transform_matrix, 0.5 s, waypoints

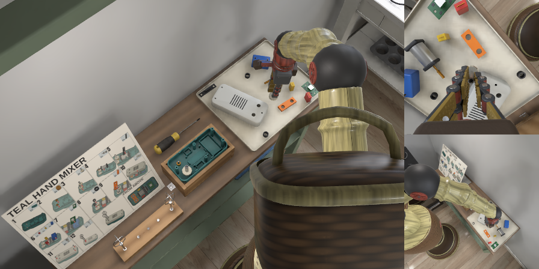R 611 -149 92, 2 0 -100, -94 34 -2, 10. Base. Camera -38 339 1439, 39 -13 -91, -33 -94 -1
matrix: -0.344 -0.939 0.016 0.611 -0.939 0.344 -0.002 -0.149 -0.003 -0.016 -1.000 0.092; gripper: 0.010
base: 0.000 0.000 0.000

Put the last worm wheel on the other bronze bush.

matrix: -0.336 -0.942 0.016 0.574 -0.942 0.336 -0.002 -0.046 -0.003 -0.016 -1.000 0.183; gripper: 0.006
